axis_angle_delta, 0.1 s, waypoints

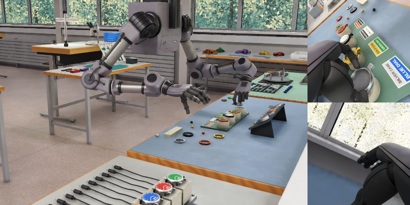R 363 -299 190, 61 13 -78, 79 -16 59, 96, tips 15 -12 123, 26 105 124, 5 106 125, -16 106 122, -40 102 103. L 387 311 63, 0 0 -100, 5 100 0, 28, tips 17 -18 109, 24 -76 110, 5 -45 63, -12 -43 56, -28 -40 51. Base. Camera 883 -1641 563, -46 85 -24, 88 48 1

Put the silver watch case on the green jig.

right position: 0.0 -0.1 0.0; rotation: -0.20 0.95 -0.24 0.3; thumb: 0.0 0.0 0.0
left position: 0.0 -0.1 0.0; rotation: -0.87 -0.39 0.29 0.1; gripper: 1.2; thumb: 0.1 -1.2 -0.3; index: -0.1 1.1 -0.5; middle: 0.0 0.0 0.0; ring: 0.0 0.1 0.0; little: 0.0 0.1 0.0
base: 0.1 0.8 -1.6
